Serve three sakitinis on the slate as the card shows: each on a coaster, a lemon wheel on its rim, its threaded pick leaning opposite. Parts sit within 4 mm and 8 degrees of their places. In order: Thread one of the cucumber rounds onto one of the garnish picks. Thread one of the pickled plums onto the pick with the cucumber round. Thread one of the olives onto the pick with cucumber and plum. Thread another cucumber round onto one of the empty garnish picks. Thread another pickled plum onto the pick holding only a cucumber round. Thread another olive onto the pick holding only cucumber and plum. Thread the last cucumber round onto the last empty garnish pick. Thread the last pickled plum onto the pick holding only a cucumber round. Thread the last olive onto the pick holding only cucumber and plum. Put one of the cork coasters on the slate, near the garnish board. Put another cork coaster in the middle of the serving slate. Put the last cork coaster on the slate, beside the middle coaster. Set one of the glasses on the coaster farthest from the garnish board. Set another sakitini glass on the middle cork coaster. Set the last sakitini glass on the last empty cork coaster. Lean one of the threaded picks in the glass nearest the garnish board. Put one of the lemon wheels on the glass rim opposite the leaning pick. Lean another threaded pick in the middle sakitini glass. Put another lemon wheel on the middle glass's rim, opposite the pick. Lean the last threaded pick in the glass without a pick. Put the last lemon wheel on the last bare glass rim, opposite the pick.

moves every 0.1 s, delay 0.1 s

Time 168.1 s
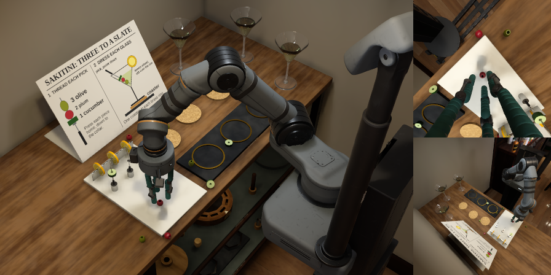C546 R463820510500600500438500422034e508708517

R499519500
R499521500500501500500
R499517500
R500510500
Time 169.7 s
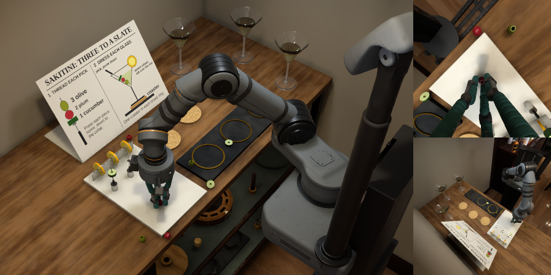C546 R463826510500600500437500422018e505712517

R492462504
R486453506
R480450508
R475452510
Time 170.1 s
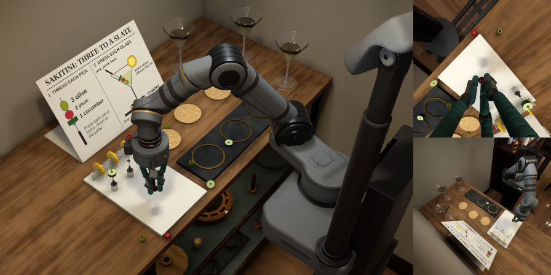C546 R458807513500600499437499422017e509705519

R468458513
R460466516
R453478519
R451488520
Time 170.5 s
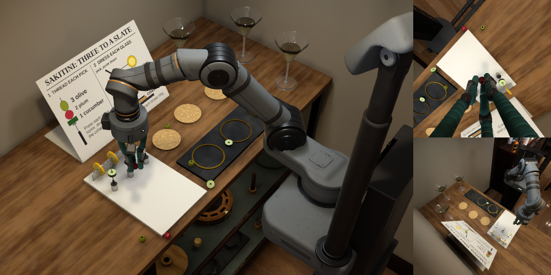C546 R442792520500600499437500422017e499709519

R459496517
R470500512
R483500507
R493500503
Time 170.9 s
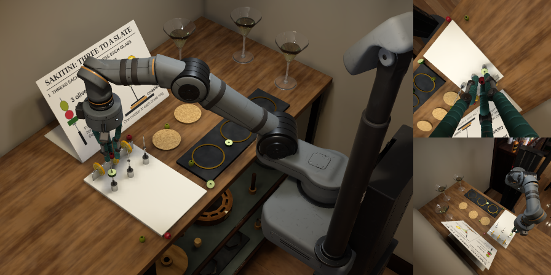C546 R429791525501600500437500422017e487719519

R498500501
R499500500
hold
hold
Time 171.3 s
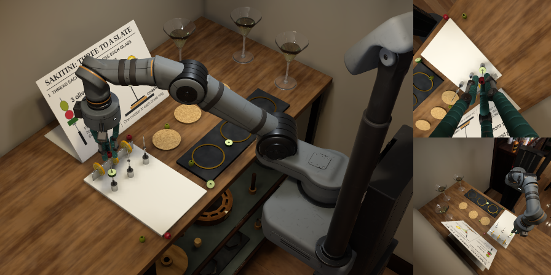C546 R428791525500600500437500422017e487719519

hold
R500508500
R499515499501500499500
R499517499
R500516499
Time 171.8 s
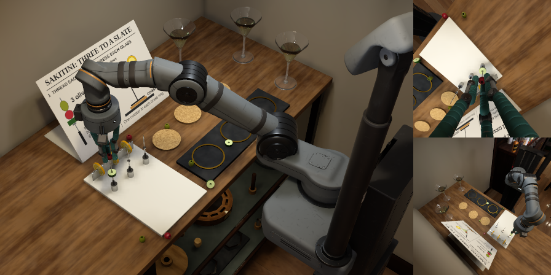C546 R428795525501600501437501422017e486721519

R501518500
R500520501
R499520500500500500500
R500517500
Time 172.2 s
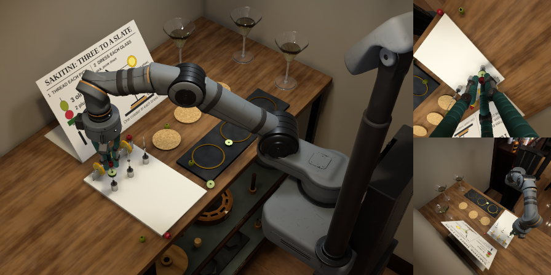C546 R428803525501600501437502422017e485723519

R500512499
R500508500
R500504500
hold
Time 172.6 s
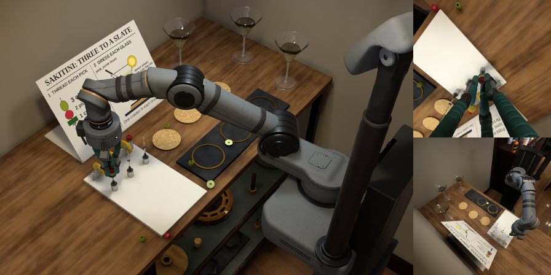C546 R428808525501600501437502422017e485724520

hold
R500502500500500500516
hold
hold
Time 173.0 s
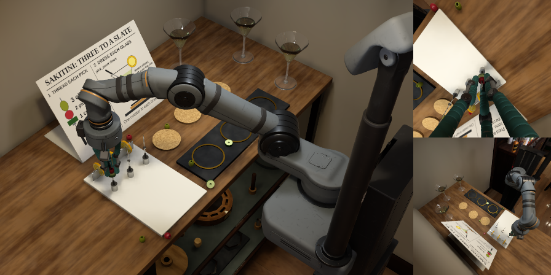C546 R428808525501600501437502422021e485724520

hold
hold
hold
R500498500
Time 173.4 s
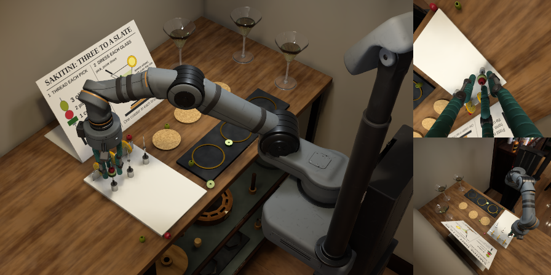C546 R428808525501600501437502422033e485724520

R500487500
R500473500
R500461500
R501457496
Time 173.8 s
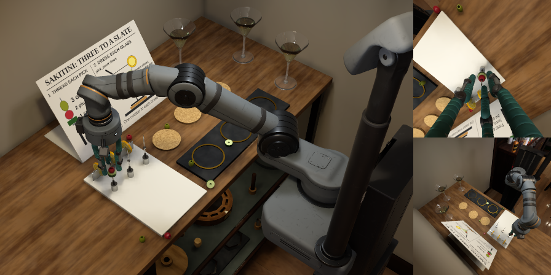C546 R428800525501600501437501422033e486721519

R511468479
R521482460
R528493450e525478481
R529501449
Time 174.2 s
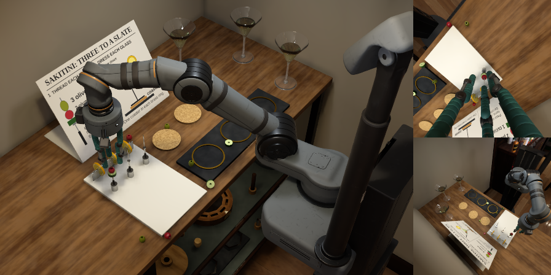C546 R434788513500600501437501422033e494712512

R528513453499500500500
R525524456
R521534461
R518542467
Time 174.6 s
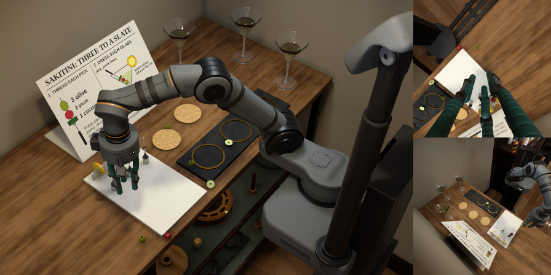C546 R445796493500600501437501422033e501708505

R515549474
R512550479
R509541484
R506529488
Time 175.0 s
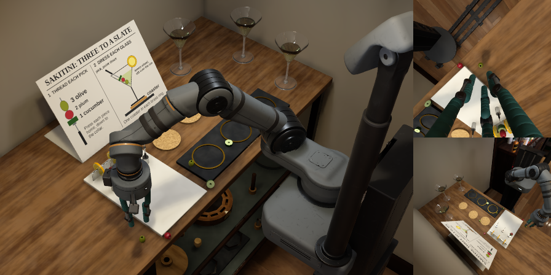C546 R451816482501600501437501422033e498714499

R503516494
R501506498
R500502500
hold
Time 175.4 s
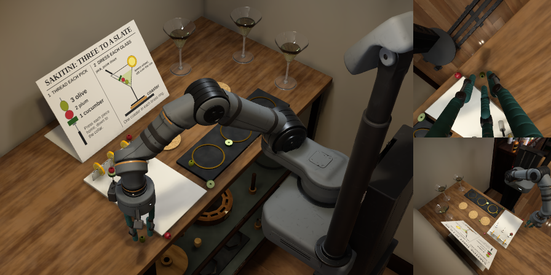C546 R452822480500600500437500422033e498716498

hold
hold
hold
R500510500499500501497
R499519500
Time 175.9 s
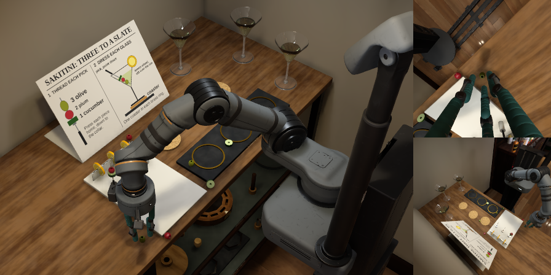C546 R452823480500600500437500422033e497717498

R499521500
R499517499
R500510499
R501503500500500500500
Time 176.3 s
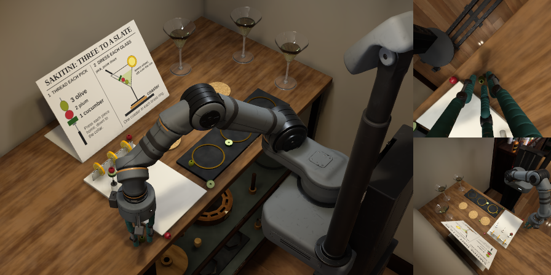C546 R452831480500600500437499422030e495721497

hold
hold
R500500500500500500483
hold
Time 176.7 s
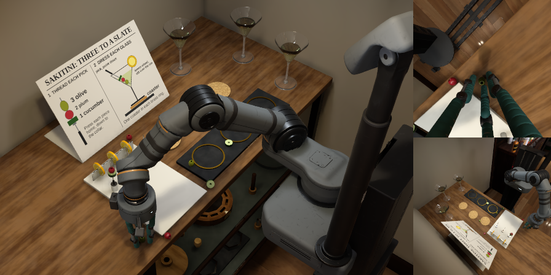C546 R452831480500600500437499422030e495721497

hold
hold
hold
R499500500500500500495
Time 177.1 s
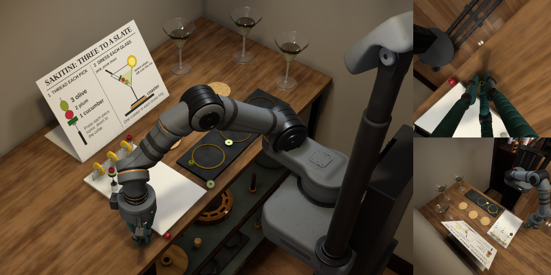C546 R452831480500600500437499422016e495721497

R499498500
R499488501
R499476503
R496462510
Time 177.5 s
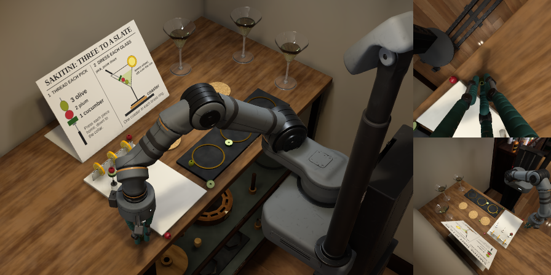C546 R451826480499600499437499422016e496718498

R492453517
R489450522
R487451524
R484455529
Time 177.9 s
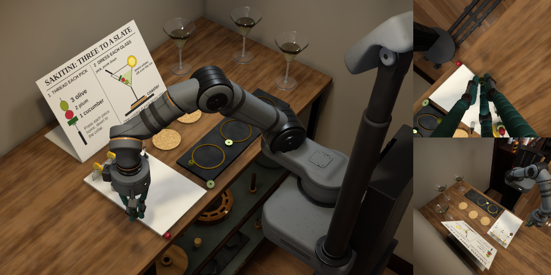C546 R447805489499600499437499422016e501709504

R481462536
R477473543
R474482548
R473492550
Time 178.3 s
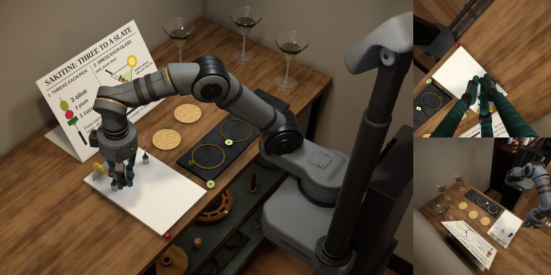C546 R438792506500600499437499422016e496710512

R474498549
R478501540
R484501528
R491500515
